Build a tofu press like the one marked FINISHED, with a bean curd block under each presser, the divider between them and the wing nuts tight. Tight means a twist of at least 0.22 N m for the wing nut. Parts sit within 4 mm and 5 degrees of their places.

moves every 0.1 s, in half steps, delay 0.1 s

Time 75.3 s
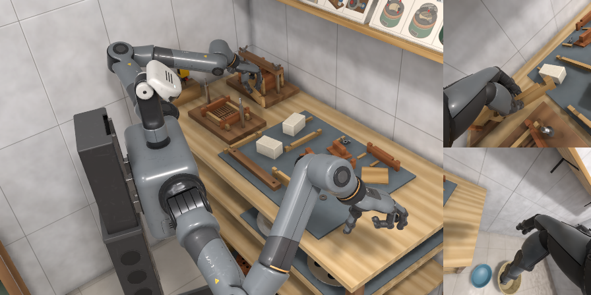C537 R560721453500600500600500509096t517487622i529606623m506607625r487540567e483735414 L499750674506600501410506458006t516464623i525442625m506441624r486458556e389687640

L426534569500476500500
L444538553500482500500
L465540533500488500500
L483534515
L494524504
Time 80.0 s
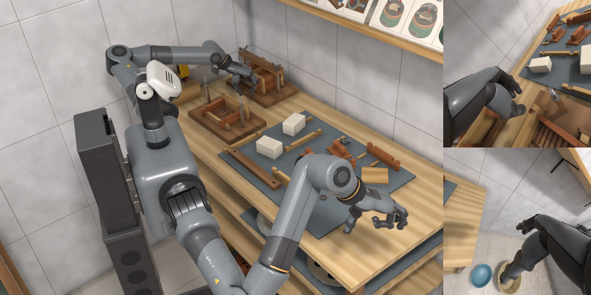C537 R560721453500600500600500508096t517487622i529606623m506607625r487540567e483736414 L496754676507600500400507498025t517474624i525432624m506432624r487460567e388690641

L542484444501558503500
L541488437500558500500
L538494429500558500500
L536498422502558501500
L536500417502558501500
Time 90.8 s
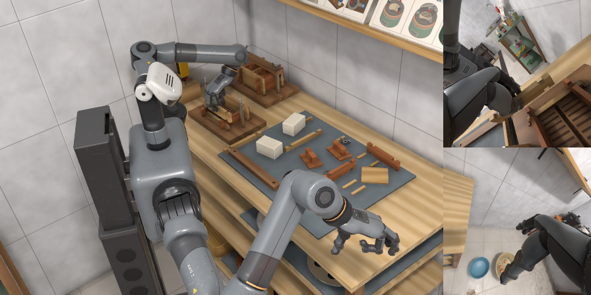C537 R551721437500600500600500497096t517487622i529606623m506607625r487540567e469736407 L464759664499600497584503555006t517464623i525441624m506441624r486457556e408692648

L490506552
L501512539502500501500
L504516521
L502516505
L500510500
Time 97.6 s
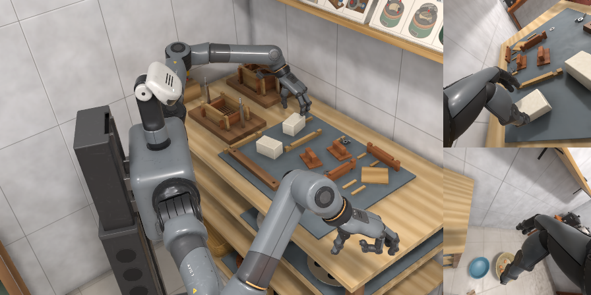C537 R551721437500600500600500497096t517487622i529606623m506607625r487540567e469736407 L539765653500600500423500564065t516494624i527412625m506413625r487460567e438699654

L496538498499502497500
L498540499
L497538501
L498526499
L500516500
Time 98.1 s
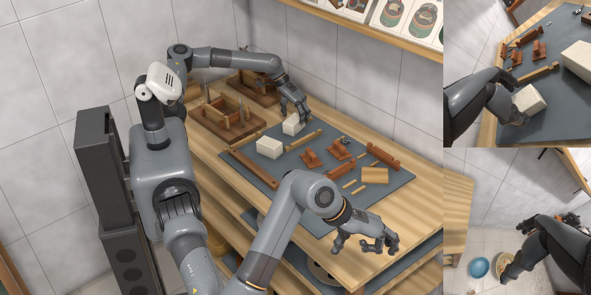C537 R551721437500600500600500497096t517487622i529606623m506607625r487540567e469736407 L538774653501600500424501565065t516494624i527412625m506413625r487460567e439702655

hold
hold
Lt500498500i500503500m500503500
Lt500496500i500505500m500505500
Lm500505500
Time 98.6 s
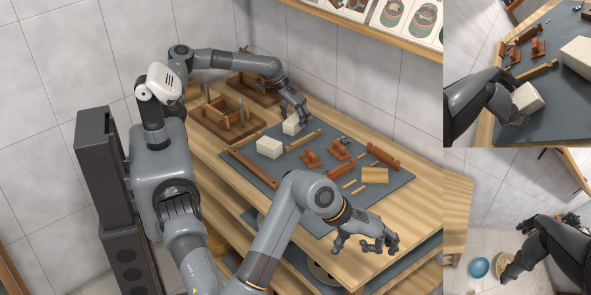C537 R551721437500600500600500497096t517487622i529606623m506607625r487540567e469736407 L538776653501600500424501565063t517493624i527414625m506414625r487460567e439702655

Lt500496500i500505500m500505500
Lt500496500i500505500m500505500
Lt500496500i500505500m500505500
Lt500496500i500505500m500505500
Lt500496500i500505500m500499500
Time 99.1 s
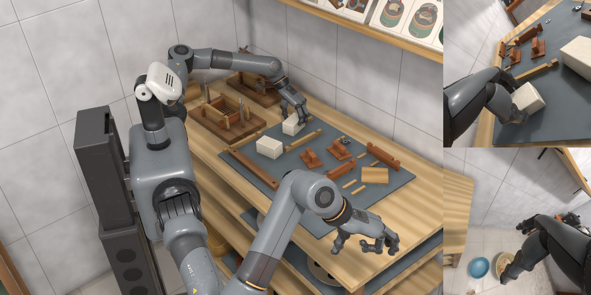C537 R551721437500600500600500497096t517487622i529606623m506607625r487540567e469736407 L539776653501600500424501565050t517488624i526421625m506422625r487460567e439702655

Lt500498500i500501500m500501500
Lt501494499i500502500m500503499r500500498
Lt501490499i500504500m500506499r500500497
Lt501490499i500505499
Lt501489499i500507499m500506499r500500497
L498494499m500506499r500500497
L498486499
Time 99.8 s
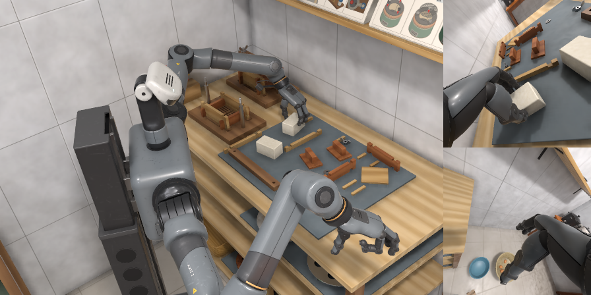C537 R551721437500600500600500497096t517487622i529606623m506607625r487540567e469736407 L538776653501600500424501565048t517487624i526423625m506422625r487460563e439702655

L500474500t500488499r500500497
L500468500
L500468500
L500476500t501488499r500499497
L500486500
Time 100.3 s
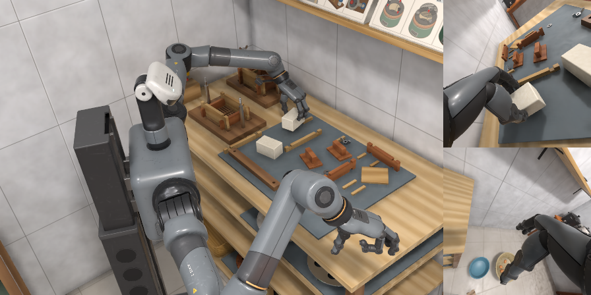C537 R551721437500600500600500497096t517487622i529606623m506607625r487540567e469736407 L538770653501600500424501565047t516487624i526423625m506423625r487460559e438701655

hold
L501496498
Lr500498499
hold
hold
L492490503
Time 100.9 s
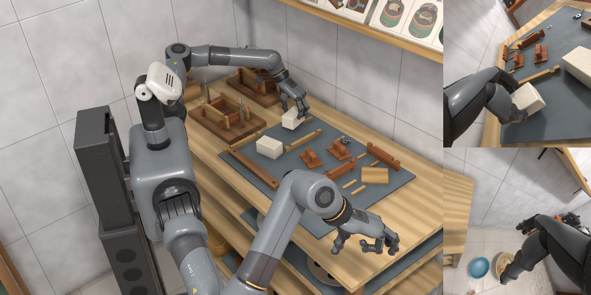C537 R551721437500600500600500497096t517487622i529606623m506607625r487540567e469736407 L538769653501600500424501565047t516487624i526423625m506423625r486457556e438700654

L484476508500502500500
L470456516500504500500
L456438523500504500500
L442424530500504500500
L431418537500506500500
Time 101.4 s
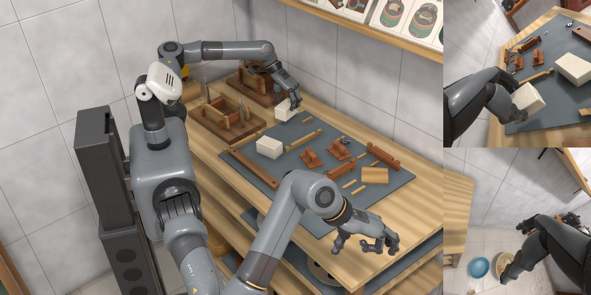C537 R551721437500600500600500497096t517487622i529606623m506607625r487540567e469736407 L531758657501600500425501567047t516487624i526423625m506423625r486457556e431698654

L421430541500508500500
L415448545500508500500
L404470550499510502500
L398486555499510502500e444496484
L392494558499510502500
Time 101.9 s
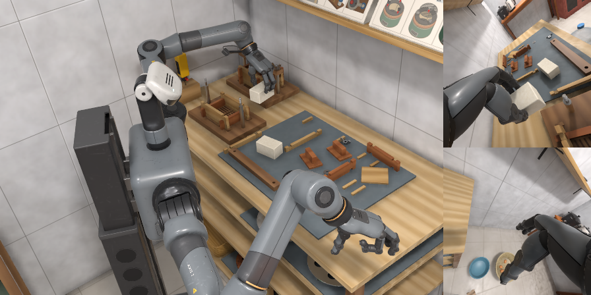C537 R551721437500600500600500497096t517487622i529606623m506607625r487540567e469736407 L507745668502600500431501572047t516487624i526423625m506423625r486457556e415693650

L392498558500510500500
L392500558499510502500
L393500556499510502500
L402508551499510502500
L415516543500508500500
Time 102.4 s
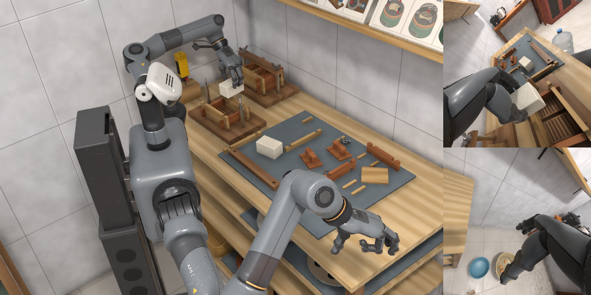C537 R551721437500600500600500497096t517487622i529606623m506607625r487540567e469736407 L478745683502600500438501578047t516487624i526423625m506423625r486457556e403692645

L440524532500506500500
L462528519
L481524510
L495518502t502488499
hold
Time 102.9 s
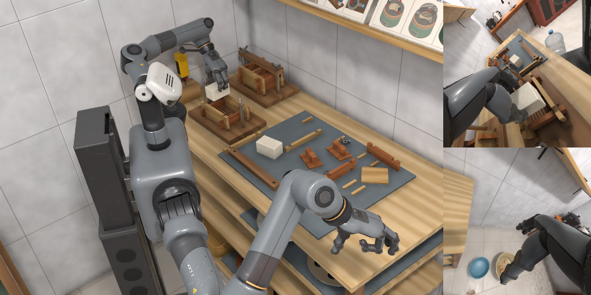C537 R551721437500600500600500497096t517487622i529606623m506607625r487540567e469736407 L466751689502600500441502580047t516487624i526423625m506423625r486457556e400692644

L500502500
L500498500
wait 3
L501500498
L501500498502502501500
L502504496
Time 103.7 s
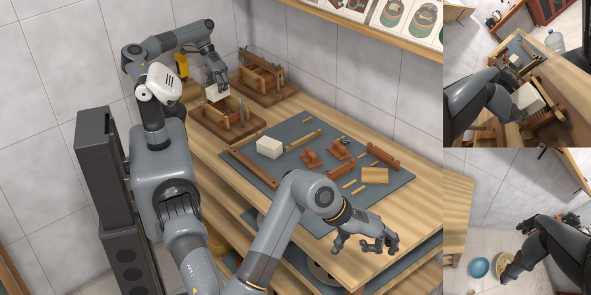C537 R551721437500600500600500497096t517487622i529606623m506607625r487540567e469736407 L466752689502600500441501580047t517487624i526423625m506423625r486457556e401692644

L502506494503502503500
L502510494
L502514496
L501522498502500501500
L501530498
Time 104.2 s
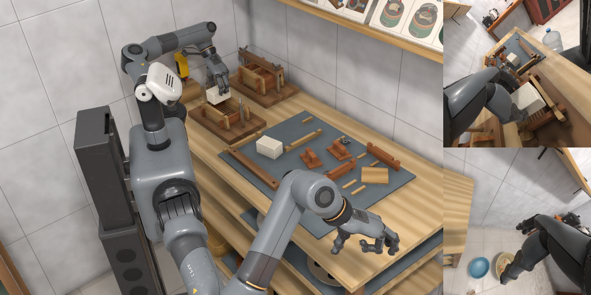C537 R551721437500600500600500497096t517487622i529606623m506607625r487540567e469736407 L467755688500600502442499581047t517487624i526423625m506423625r486457556e401692644

L499534497
L498536499
L497536503
L497532503
L497526503
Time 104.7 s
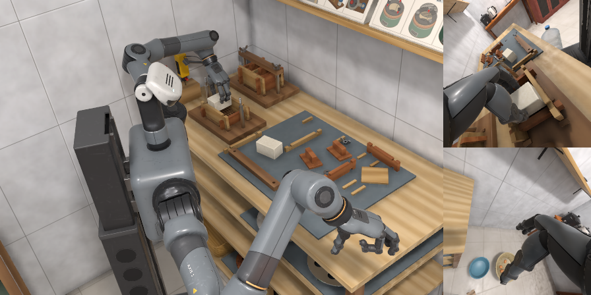C537 R551721437500600500600500497096t517487622i529606623m506607625r487540567e469736407 L467765688500600502442498581047t517487624i526423625m506423625r486457556e402692645

L497520501
L498512499
L500506500
L500502500
hold
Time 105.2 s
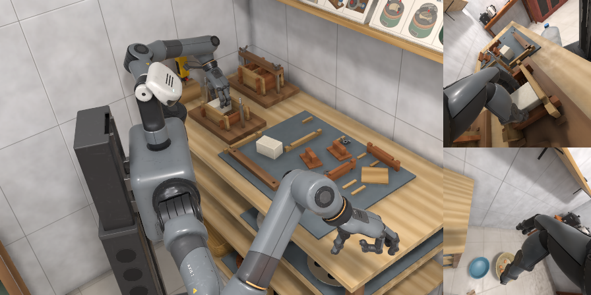C537 R551721437500600500600500497096t517487622i529606623m506607625r487540567e469736407 L466770689500600502442498581047t517487624i526423625m506423625r486457556e404693646

Lt500489499
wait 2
L500500500t500494500i500503500m500503500
Lt501500500i500499500m500501500
Lt500501500m500499500
Lt500501500i500498500m500498500
Lt500501500i500498500m500497500
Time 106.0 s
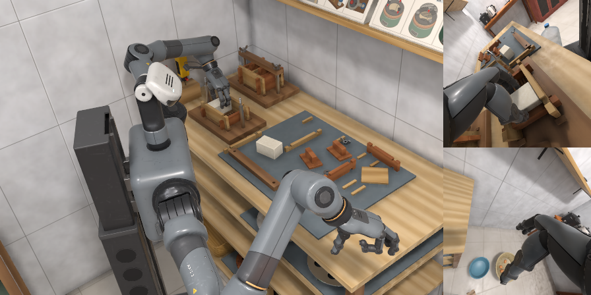C537 R551721437500600500600500497096t517487622i529606623m506607625r487540567e469736407 L466770689500600502442498581050t517489624i526422625m506422625r486457556e404693646

Lt500502500i500497500m500497500
Lt500503500i500497500m500497500
hold
L498498499t501500500i500498500m500498500r500502504
L498492499t500498500r500501505
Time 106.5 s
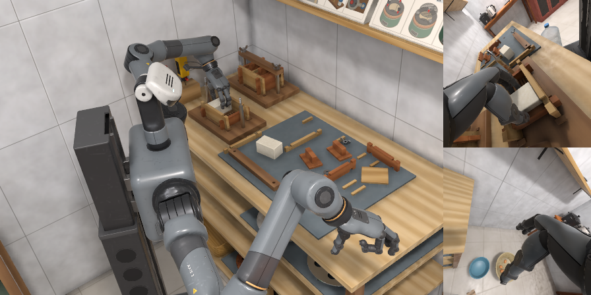C537 R551721437500600500600500497096t517487622i529606623m506607625r487540567e469736407 L467770689500600502442498581057t517491624i527418625m506418625r486457556e404693646

L500478496500502500500r500501505
L503464488500504500500r500501506
L506454468500510500500
L508450443500518500500r500501504e468496483
L510454418500524500500t500504500i500495500m500495500e464498481
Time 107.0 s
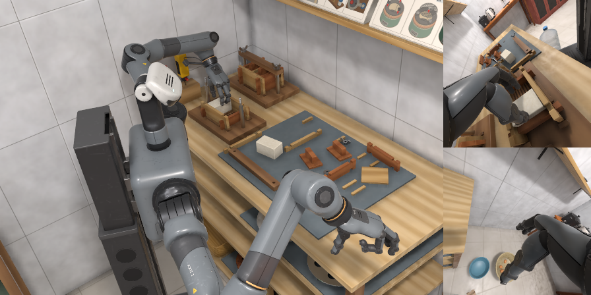C537 R551721437500600500600500497096t517487622i529606623m506607625r487540567e469736407 L467763686500600503445498583056t517490624i527417625m506417625r487459564e401692644

L512464395498530499500e467498480
L516470381497536501500r500500501
L521474379497540501500i500499500
L528480384497544501500
L534486389496548500500
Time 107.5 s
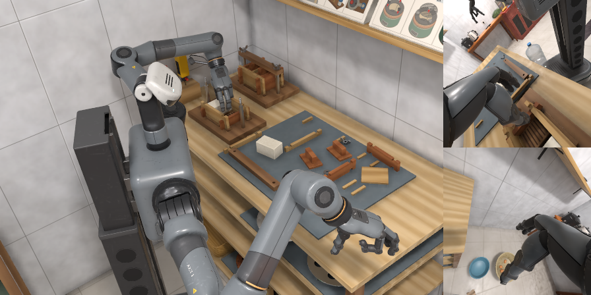C537 R551721437500600500600500497096t517487622i529606623m506607625r487540567e469736407 L471753658501600503472497596064t517493624i527413625m506412625r487460567e393691639

L542494396496552500500
L548500403496554500500
L560504412496556498500
L572510424498558499500
L586520442498556499500
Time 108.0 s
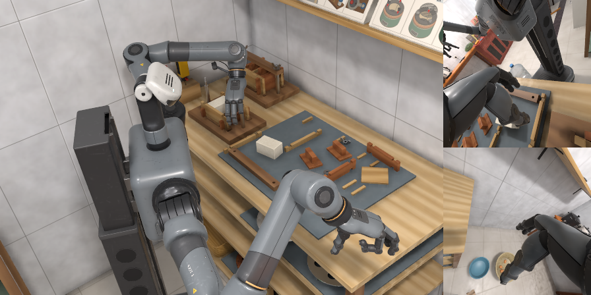C537 R551721437500600500600500497096t517487622i529606623m506607625r487540567e469736407 L484752630501600501522499598065t517494624i527413625m506412625r487459567e407692647

L598530460498554499500
L593538473498548499500
L575542481498538499500
L549536490498524499500e574514493
L523526496501512498500
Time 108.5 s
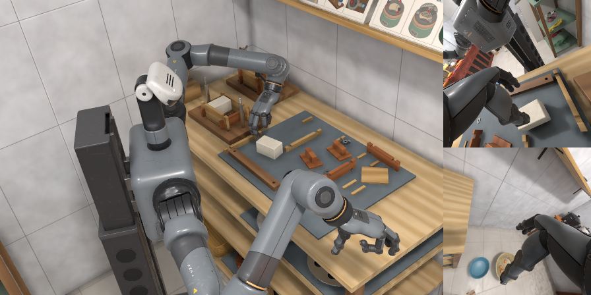C537 R551721437500600500600500497096t517487622i529606623m506607625r487540567e469736407 L508760620500600498564501577065t517494624i527413625m506412625r487459567e442698653

L506514500
L500508500
hold
hold
hold
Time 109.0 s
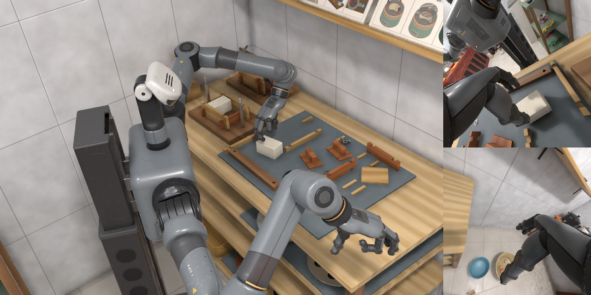C537 R551721437500600500600500497096t517487622i529606623m506607625r487540567e469736407 L511764619501600499568500573065t517494624i527413625m506412625r487459567e447699653

hold
L499508502
L501518503
L502530501
L502540501
L502542501500498500500
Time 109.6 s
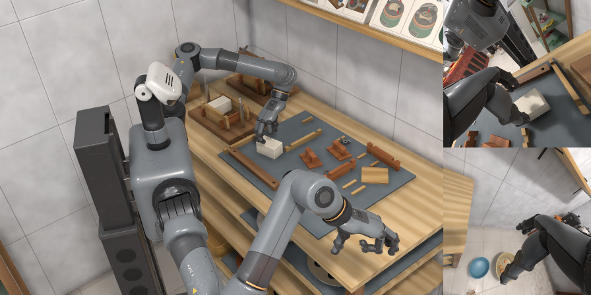C537 R551721437500600500600500497096t517487622i529606623m506607625r487540567e469736407 L511768619501600499568500573065t517494624i527413625m506412625r487459567e448700653

L499538502
L500528500
L500516500
hold
hold
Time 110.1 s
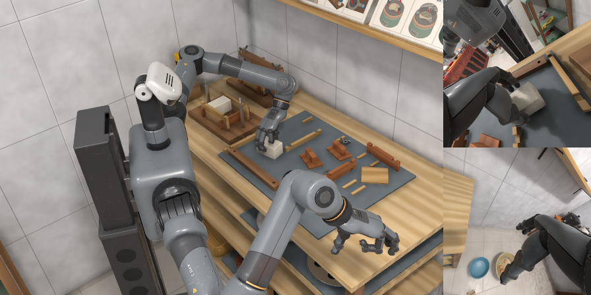C537 R551721437500600500600500497096t517487622i529606623m506607625r487540567e469736407 L512777620501600499567500574065t517494624i527413625m506412625r487459567e450703653

Lt500498500i500503500m500503500
Lt500496500i500505500m500505500
hold
Lt500496500i500505500m500505500
Lt500497500i500505500m500505500
Lt500497500i500505500m500505500
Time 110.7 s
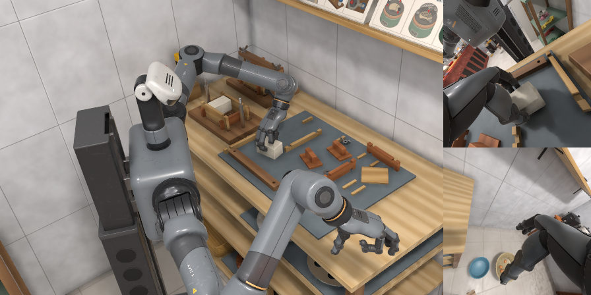C537 R551721437500600500600500497096t517487622i529606623m506607625r487540567e469736407 L512777620501600499567500574056t517490624i527418625m506417625r487459567e449703653

Lt500496500i500505500m500506500
Li500499500m500501500
L500500500t500499500i500501500m500501500
Lt500495500i500503500m500502499r500500499
Lt501491499i500505499m500505498r500500497
Lt501489498i500505499m500506498
Lt501489499i500506500m500506499r500500497
L500494500i500506500m500506499r500500497
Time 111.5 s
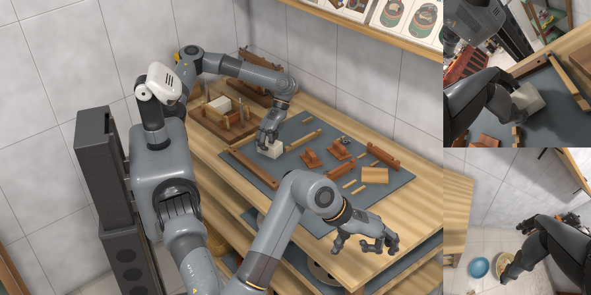C537 R551721437500600500600500497096t517487622i529606623m506607625r487540567e469736407 L512777620501600499567500574048t517487624i526422624m506422624r487459564e449703653

L500486500r500500497
L500474500r500500497
L500468500
L500468500t500489499r500499497
L499476497
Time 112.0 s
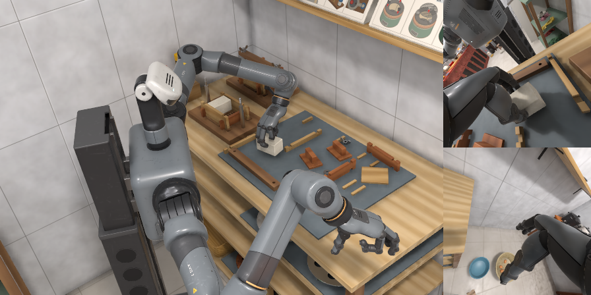C537 R551721437500600500600500497096t517487622i529606623m506607625r487540567e469736407 L512772620501600499567500574048t517487624i526423625m506423625r487459560e448702653

L500486500
Lr500499498
L500498500
hold
hold
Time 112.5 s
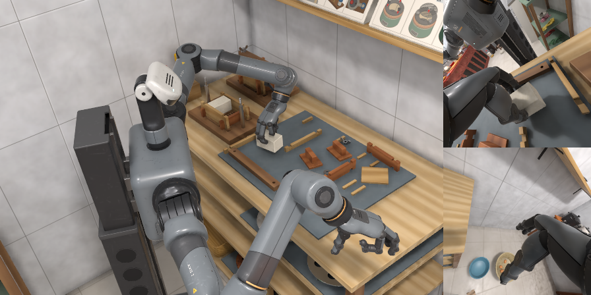C537 R551721437500600500600500497096t517487622i529606623m506607625r487540567e469736407 L512769620501600499567500574047t516487624i526423625m506423625r486458557e448701653

hold
L494488504502496501500
L488472513502490501500
L478448523500480500500
L468426532498470499500
L457408541500462500500
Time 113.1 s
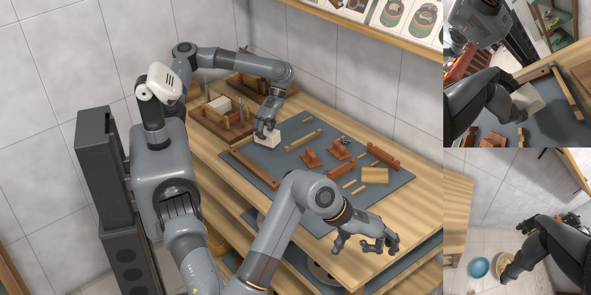C537 R551721437500600500600500497096t517487622i529606623m506607625r487540567e469736407 L509763622501600499561500579047t516487624i526423625m506423625r486458556e443699654

L453398548499458502500
L454400555499456502500
L457410564499454502500t502489499
L461428579499450502500
L465446592499448502500
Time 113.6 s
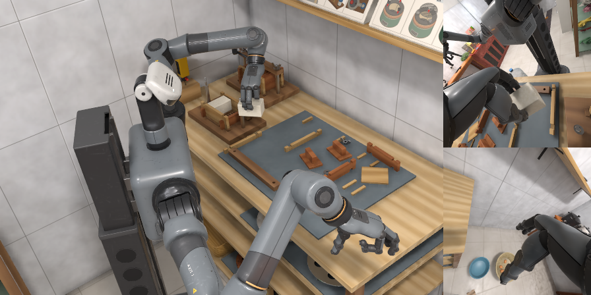C537 R551721437500600500600500497096t517487622i529606623m506607625r487540567e469736407 L497738636501600499525501597047t516487624i526423625m506423625r486458556e420693651

L467466603498446504500e459504490
L469482608499444502500
L466506600501444503500
L458532587501446503500
L454558570502450501500
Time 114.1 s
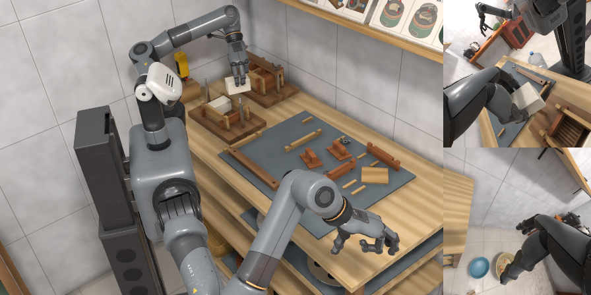C537 R551721437500600500600500497096t517487622i529606623m506607625r487540567e469736407 L487731663500600498474502596047t517487624i526423625m506423625r486458556e408693648

L455576553502458501500
L465576533502468501500
L479564520500480500500
L490544509500490500500
L497524503
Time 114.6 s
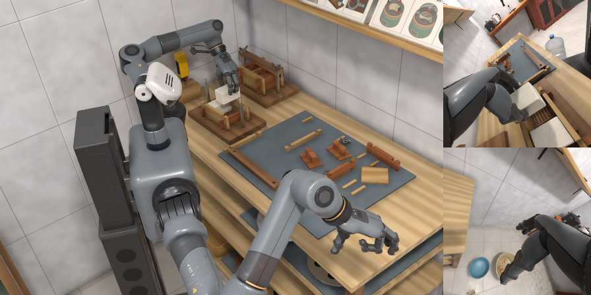C537 R551721437500600500600500497096t517487622i529606623m506607625r487540567e469736407 L477749676500600498442502581047t517487624i526423625m506423625r486458556e399692644

L498510499
hold
hold
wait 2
Lt500489499m500505499
L500500500502502501500
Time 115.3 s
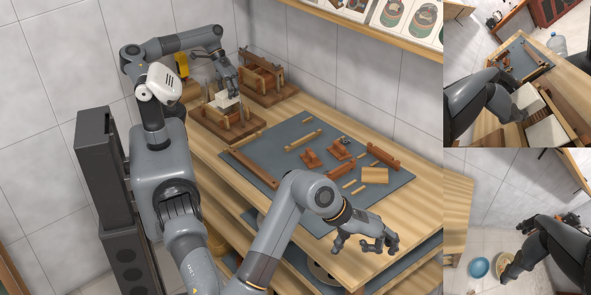C537 R551721437500600500600500497096t517487622i529606623m506607625r487540567e469736407 L476753676500600498440502580047t517487624i526423625m506423625r486458556e399692644

L500506500504502502500
L499510497504502500500
L498516499504502500500
L498522499504502502500
L498530499
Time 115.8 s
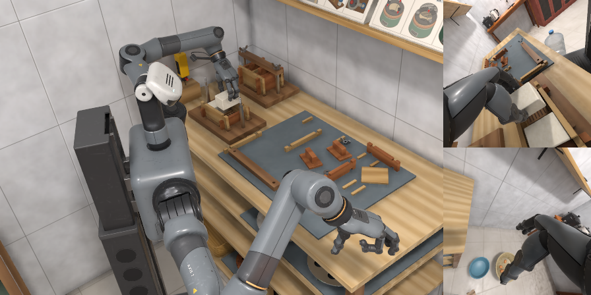C537 R551721437500600500600500497096t517487622i529606623m506607625r487540567e469736407 L476755677500600501442499581047t517487624i526423625m506423625r486458556e399692643

L498536499
L501536498
L502534496
L502528496
L502522496
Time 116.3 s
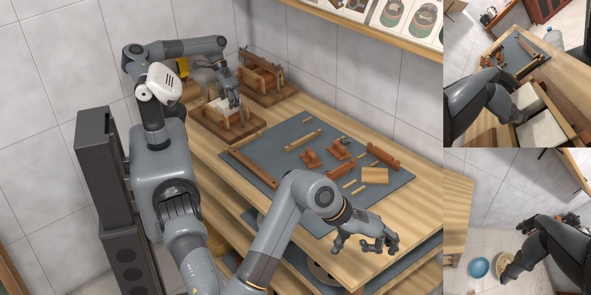C537 R551721437500600500600500497096t517487622i529606623m506607625r487540567e469736407 L476765676499600501442498582047t517487624i526423625m506423625r486458556e401692645

L502514496
L501506498
hold
L500500500
hold
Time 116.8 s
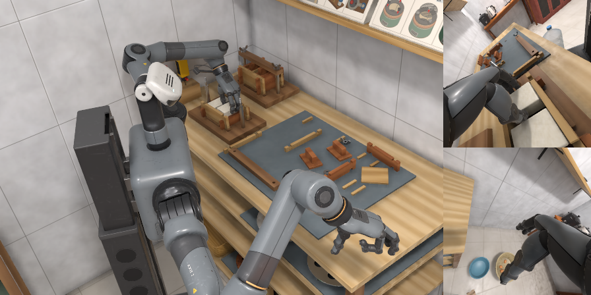C537 R551721437500600500600500497096t517487622i529606623m506607625r487540567e469736407 L477769676499600502442498582047t517487624i526423625m506423625r486458556e402692645

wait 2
L498498499t500494500i500503500m500503500
Lt500501500i500501500m500501500
Li500499500m500499500
Lt500502500i500498500m500498500
Lt500502500i500497500m500498500
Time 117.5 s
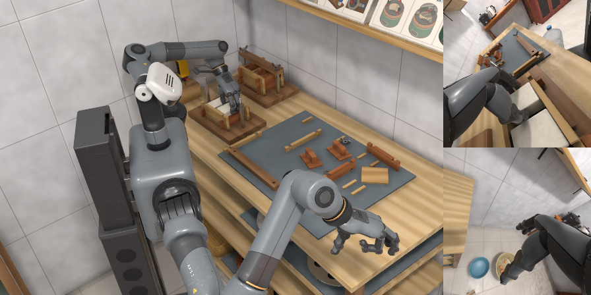C537 R551721437500600500600500497096t517487622i529606623m506607625r487540567e469736407 L477769676499600502442498582050t516488624i526422625m506422625r486458556e402692645

Lm500498500
L500500500t500503500
hold
L500498500t500503500
L500492500t500503500
L502480501t500503500
L508466501e494506500
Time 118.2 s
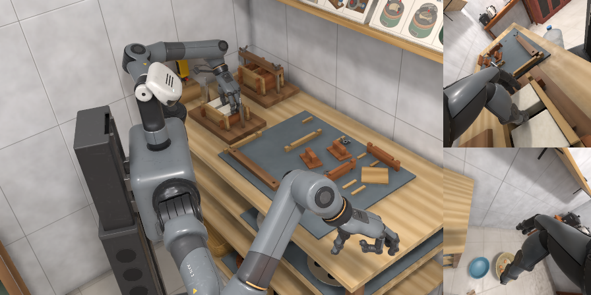C537 R551721437500600500600500497096t517487622i529606623m506607625r487540567e469736407 L477768676499600502442498582053t517489624i527419625m506419625r486458556e402692645

L526456504t500499500i500498500m500499500r500501503
L551454508t500497500i500499500r500502506
L578460510t500495500i499506500m500506500r500502510
L602470514t500490500i499512500m500512500
L615476514t500489500i499512500m500513500
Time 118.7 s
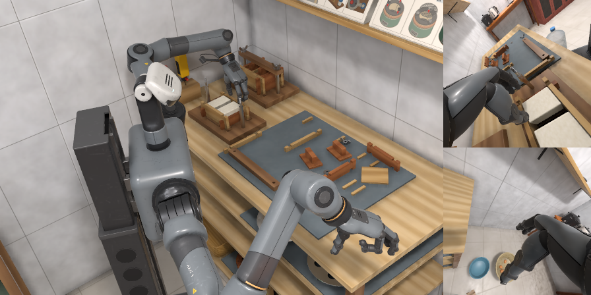C537 R551721437500600500600500497096t517487622i529606623m506607625r487540567e469736407 L487757677499600501442498582053t517489624i527420625m506420625r487460562e408694648

L618478513501502498500t500489499i499507499m500506499
L614482501t500499499i500504499m500502499
L606488483t501496499i500505499m500504499r500500498
L593494456t500498500i500501500m500501500r500499500
L583500428501500498500r500500501
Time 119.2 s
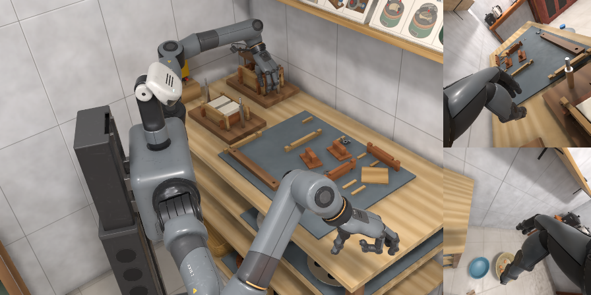C537 R551721437500600500600500497096t517487622i529606623m506607625r487540567e469736407 L518752679499600501443499582030t517479623i525433624m506432624r487460567e434697654

L573504411t500497500r500500501e530494495
L569506400i500501500m500501500
L567508398501502498500t500499500i500499500m500500501
L567510398t500499500i500501500m500501500
L569508399499500497500t500494499i500502499m500503499r500500498
